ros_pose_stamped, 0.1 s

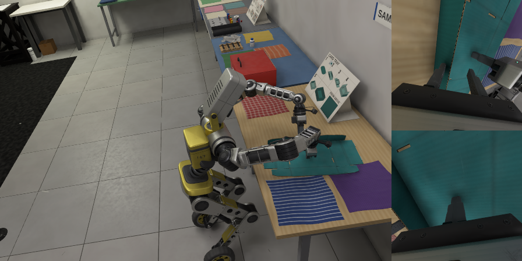R 491 -181 815, 9 24 -97, -30 -92 -26, 0. L 502 -76 872, -15 -47 -87, -27 -82 50, 51. Base. Camera -216 -1299 2006, 9 80 -59, 96 -22 -15
right_pose: {position: {x: 0.4905, y: -0.1810, z: 0.8153}, orientation: {x: -0.979, y: 0.156, z: -0.024, w: 0.129}}
right_gripper: {position: 0.0000}
left_pose: {position: {x: 0.5023, y: -0.0756, z: 0.8719}, orientation: {x: 0.954, y: -0.153, z: -0.040, w: 0.255}}
left_gripper: {position: 0.0511}
base: {forward: 0.0000, left: 0.0000, turn_left: 0.000}

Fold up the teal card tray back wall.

right_pose: {position: {x: 0.4900, y: -0.1803, z: 0.8060}, orientation: {x: -0.979, y: 0.156, z: -0.020, w: 0.129}}
left_pose: {position: {x: 0.5023, y: -0.0801, z: 0.8648}, orientation: {x: 0.954, y: -0.151, z: -0.043, w: 0.256}}
left_gripper: {position: 0.0461}
base: {forward: -0.0001, left: 0.0000, turn_left: 0.000}
